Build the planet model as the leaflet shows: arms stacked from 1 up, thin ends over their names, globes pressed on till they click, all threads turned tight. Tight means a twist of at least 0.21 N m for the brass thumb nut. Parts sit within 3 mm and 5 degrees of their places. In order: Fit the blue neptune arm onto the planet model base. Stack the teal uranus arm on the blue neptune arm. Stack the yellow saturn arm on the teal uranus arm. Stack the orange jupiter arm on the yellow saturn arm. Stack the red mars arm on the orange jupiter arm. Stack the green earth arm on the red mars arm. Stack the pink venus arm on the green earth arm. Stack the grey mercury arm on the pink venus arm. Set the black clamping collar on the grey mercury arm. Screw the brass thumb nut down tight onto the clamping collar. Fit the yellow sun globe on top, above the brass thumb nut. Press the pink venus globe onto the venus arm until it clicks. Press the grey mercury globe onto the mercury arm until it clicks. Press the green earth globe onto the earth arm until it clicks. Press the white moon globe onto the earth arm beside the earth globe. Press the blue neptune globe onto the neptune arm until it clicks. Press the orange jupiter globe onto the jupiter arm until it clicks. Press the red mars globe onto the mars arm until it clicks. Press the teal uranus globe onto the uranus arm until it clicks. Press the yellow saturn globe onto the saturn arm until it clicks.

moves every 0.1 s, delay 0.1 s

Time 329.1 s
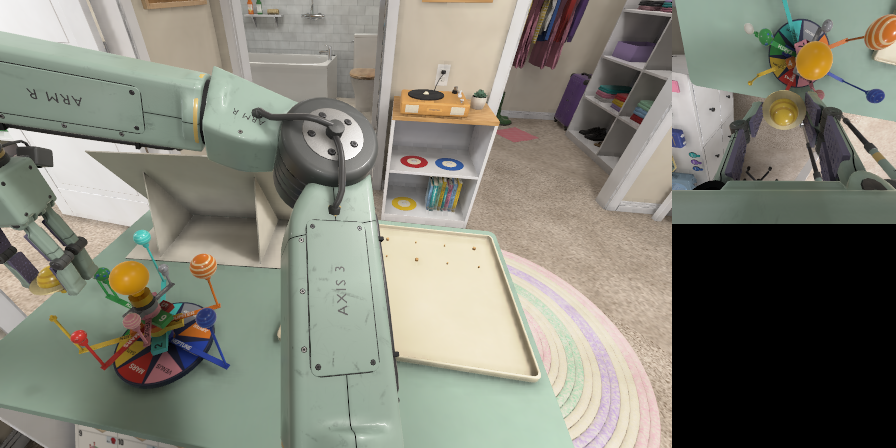C537 R408571317501600500600499502051e494536324

R473520496
R483523498
R493519500
R498513500
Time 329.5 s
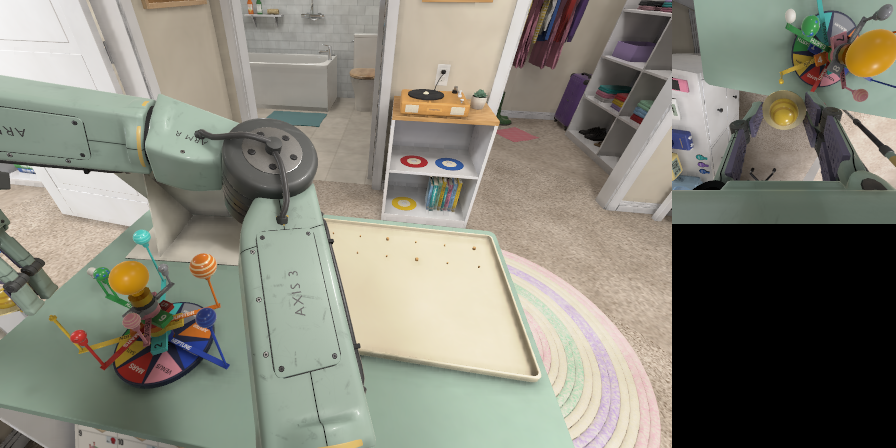C537 R395578315501600500600499502051e481541325

hold
R500501501
R500500501
hold
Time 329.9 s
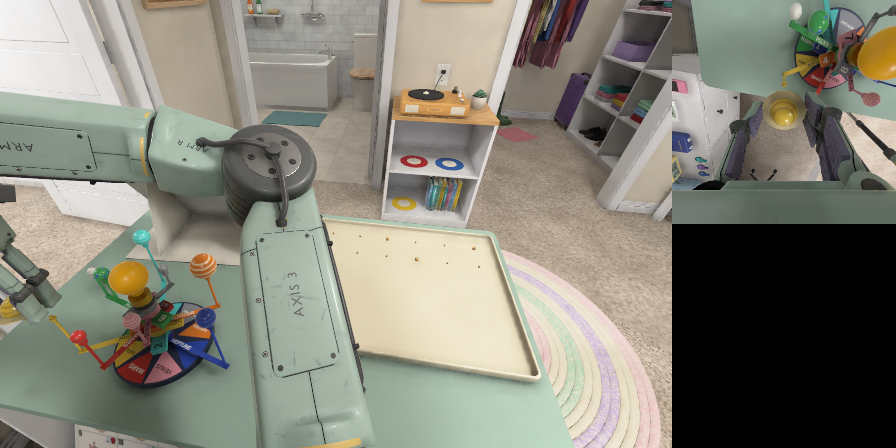C537 R394582315500600500600500502051e481543325

hold
R500501503
R500502506
R500503510
R500506513
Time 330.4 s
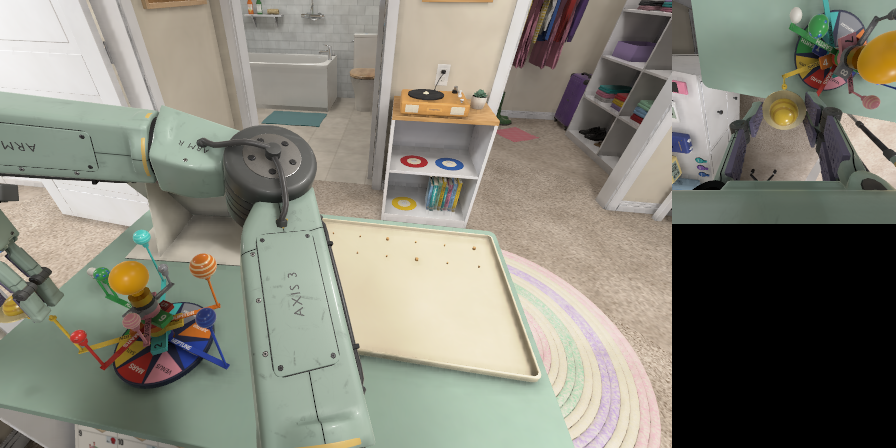C537 R394583316500600500600500502051e482543326

R500509510
R500512505
R500510501
R500509500
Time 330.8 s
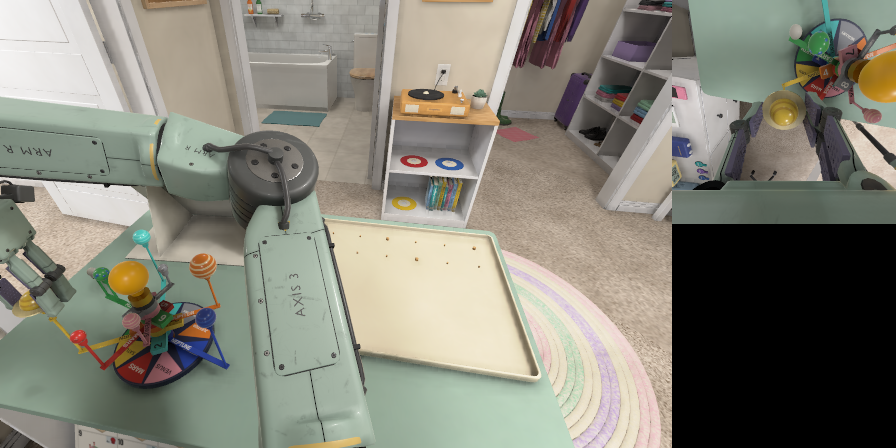C537 R394586320500600500600500502051e482545327

R500507500
R500507500
R500509501
R500509501
